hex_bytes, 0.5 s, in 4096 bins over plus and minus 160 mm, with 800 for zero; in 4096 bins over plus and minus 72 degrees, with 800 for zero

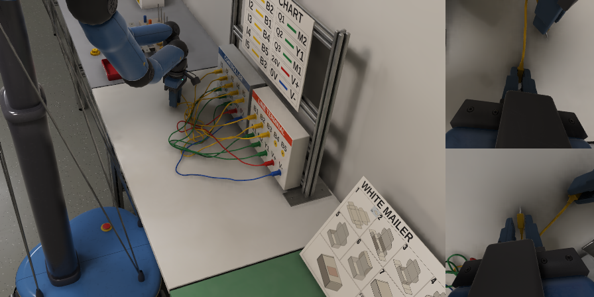R -125 1147 1620, -5 100 2, 37 0 93, 22. L -124 1159 1731, 15 83 -54, -96 0 -27, 11. Base. Camera 1182, 3 65 76, 100 -5 0

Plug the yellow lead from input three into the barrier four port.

7FD7FB81B8068017FFFFF800800800800800800FFF800800800
